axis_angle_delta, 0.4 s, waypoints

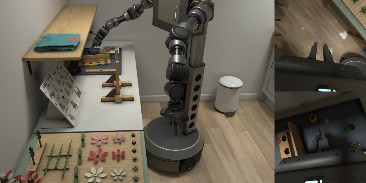R 409 -715 858, 54 -32 -78, -50 -87 1, 12. L 579 682 956, 4 32 -95, 3 -95 -32, 20. Base. Camera 1242 1373 1734, -46 -73 -51, -85 53 1

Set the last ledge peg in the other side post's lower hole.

right position: 1.5 9.1 3.6; rotation: -0.98 0.20 0.00 1.4; gripper: 0.7
left position: 0.0 0.0 0.0
base: 0.0 0.0 0.0
